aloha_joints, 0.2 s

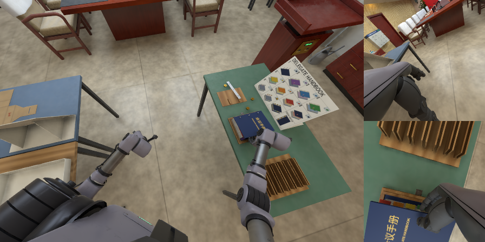R joints 30 5 57 10 -71 159, 639 -320 81, 77 24 -59, -56 -18 -81, 18, tips 15 31 125, 22 61 125, 5 68 125, -12 62 121, -32 67 108. L joints -25 21 122 162 86 -96, 291 339 75, 6 -2 -100, -31 -95 -1, 96, tips 15 12 123, 26 -105 124, 5 -106 125, -16 -106 122, -40 -102 103. Torso joints 590. Base. Camera 212 25 878, 35 17 -92, 43 -90 0
[-0.440, 0.365, 2.125, 2.834, 1.507, -1.683, 1.00, 0.015, 0.012, 0.123, 0.026, -0.105, 0.124, 0.005, -0.106, 0.125, -0.016, -0.106, 0.122, -0.040, -0.102, 0.103, 0.529, 0.089, 0.991, 0.175, -1.244, 2.772, 0.19, 0.015, 0.031, 0.125, 0.022, 0.061, 0.125, 0.005, 0.068, 0.125, -0.012, 0.062, 0.121, -0.032, 0.067, 0.108, 0.590, 0.000, 0.000, 0.000]

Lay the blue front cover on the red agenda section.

[-0.438, 0.365, 2.124, 2.834, 1.508, -1.684, 1.00, 0.015, 0.012, 0.123, 0.026, -0.105, 0.124, 0.005, -0.106, 0.125, -0.016, -0.106, 0.122, -0.040, -0.102, 0.103, 0.476, 0.086, 1.105, 0.124, -1.367, 2.755, 0.16, 0.015, 0.032, 0.125, 0.021, 0.061, 0.126, 0.005, 0.062, 0.125, -0.012, 0.061, 0.121, -0.033, 0.069, 0.108, 0.590, 0.000, 0.000, 0.000]
